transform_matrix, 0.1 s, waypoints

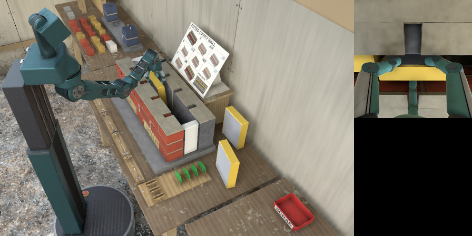R 470 478 1014, 7 4 -100, -12 -99 -5, 61, tips 0 -39 152, 34 20 152, -33 19 154. Base. Camera 456 -1192 2245, 6 73 -68, 100 -8 0
matrix: 0.989 -0.124 0.074 0.470 -0.128 -0.991 0.040 0.478 0.068 -0.049 -0.996 1.014; gripper: 0.061; thumb: 0.000 -0.039 0.152; index: 0.034 0.020 0.152; middle: -0.033 0.019 0.154
base: 0.000 0.000 0.000

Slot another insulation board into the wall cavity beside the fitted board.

matrix: 0.990 -0.123 0.074 0.468 -0.126 -0.991 0.039 0.477 0.068 -0.048 -0.997 1.013; gripper: 0.086; thumb: 0.000 -0.048 0.152; index: 0.042 0.024 0.150; middle: -0.052 0.030 0.153
